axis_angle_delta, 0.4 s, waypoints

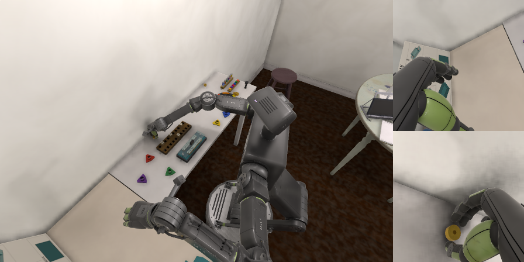R 671 -65 22, 0 0 -100, 86 -51 0, 31, tips 15 24 124, 24 70 125, 6 70 125, -10 40 66, -21 39 59. L 350 491 380, 0 0 -100, -100 0 0, 96, tips 15 12 123, 21 -106 124, 4 -106 125, -13 -107 122, -28 -104 102. Base. Camera 131 643 1087, 21 -60 -77, -94 -33 0

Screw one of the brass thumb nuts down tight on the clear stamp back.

right position: -0.1 0.0 -1.2; gripper: 3.1; thumb: 0.0 0.0 0.0; index: 0.0 0.0 0.0; middle: 0.0 0.1 0.0; ring: 0.0 0.0 0.0; little: 0.0 0.1 0.1
left position: 0.0 0.0 0.0; rotation: 0.78 -0.63 0.05 0.1
base: 0.0 0.0 0.0
